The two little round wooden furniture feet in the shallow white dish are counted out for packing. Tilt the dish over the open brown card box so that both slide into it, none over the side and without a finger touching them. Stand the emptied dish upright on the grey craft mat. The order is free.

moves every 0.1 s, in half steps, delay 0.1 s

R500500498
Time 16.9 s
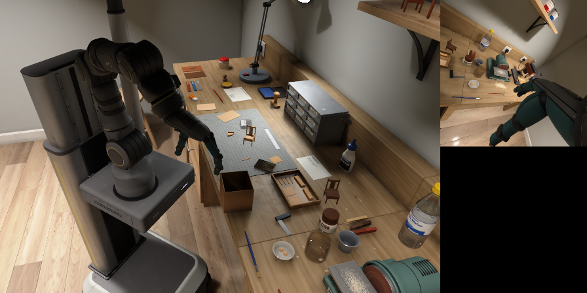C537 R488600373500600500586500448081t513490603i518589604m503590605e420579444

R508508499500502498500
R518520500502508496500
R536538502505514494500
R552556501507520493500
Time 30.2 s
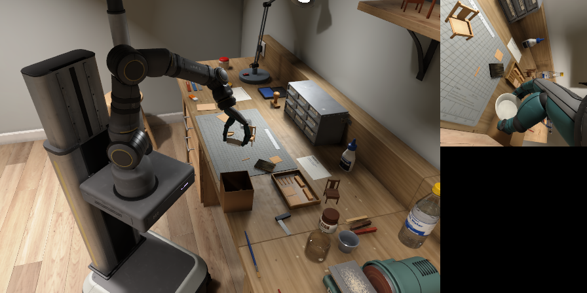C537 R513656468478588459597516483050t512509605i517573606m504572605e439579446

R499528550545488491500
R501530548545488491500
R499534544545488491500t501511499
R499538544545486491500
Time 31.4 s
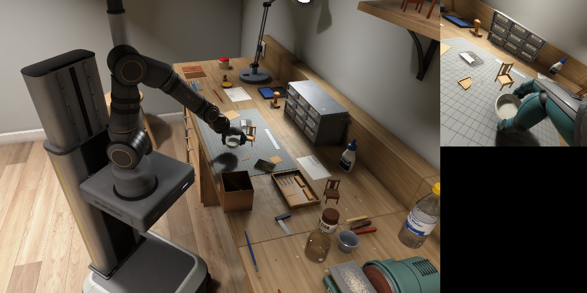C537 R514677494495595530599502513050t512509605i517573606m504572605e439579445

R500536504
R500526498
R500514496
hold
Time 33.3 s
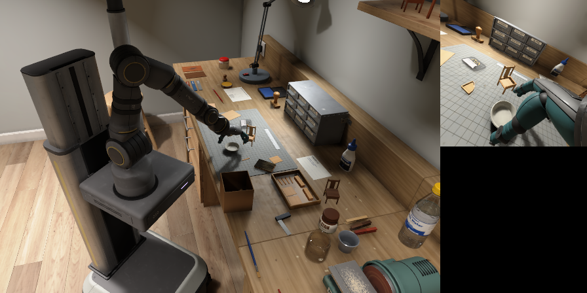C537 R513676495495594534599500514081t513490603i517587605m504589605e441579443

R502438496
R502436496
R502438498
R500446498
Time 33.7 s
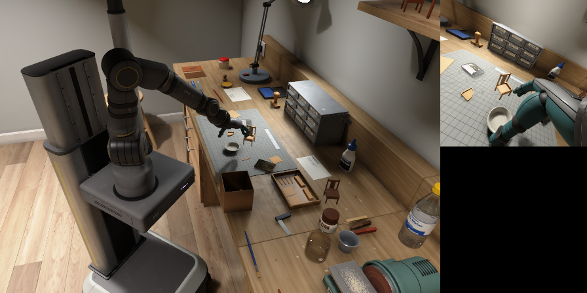C537 R514667495495594534599500513081t513489603i517586605m504589605e437579437

R500460498
hold
hold
R500498498
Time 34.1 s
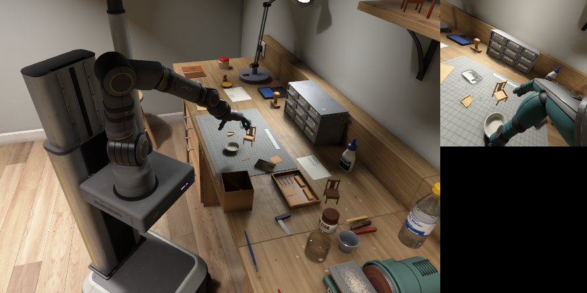C537 R514660495495594534599500514081t513489603i517586605m504589605e435580432

hold
hold
hold
hold
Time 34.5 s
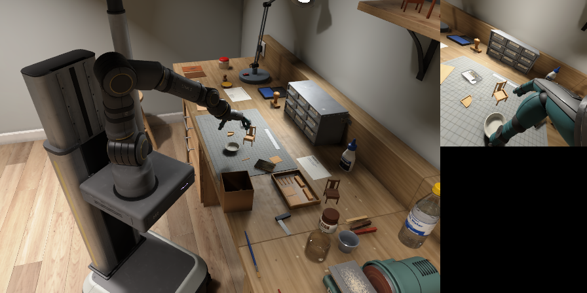C537 R514660495495594534599500514081t513489603i517586605m504589605e435580431

hold
hold
hold
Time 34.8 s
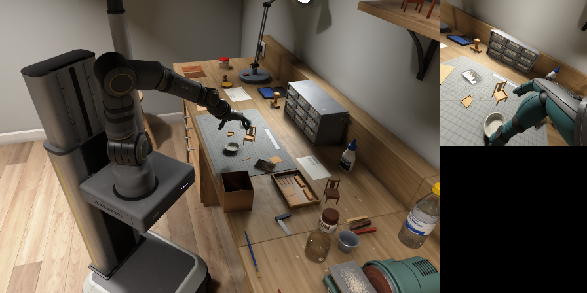C537 R514660495495594534599500514081t513489603i517586605m504589605e435580431

hold
hold
hold
hold
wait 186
done
